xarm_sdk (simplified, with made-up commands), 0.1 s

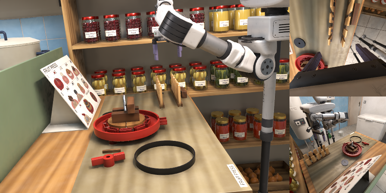R 543 -261 243, 0 1 -100, -93 -38 0, 110. Base. Camera 669 1052 432, 0 -96 -27, -100 2 -8
arm.set_servo_cartesian([542.7, -260.7, 243.4, -179.9, 0.5, -67.8])
arm.set_gripper_position(850)
base.move(0.0, 0.0, 0.0)

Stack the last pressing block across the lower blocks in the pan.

arm.set_servo_cartesian([515.3, -307.9, 229.4, -179.9, 0.0, -48.3])
base.move(0.1, -0.1, 0.0)
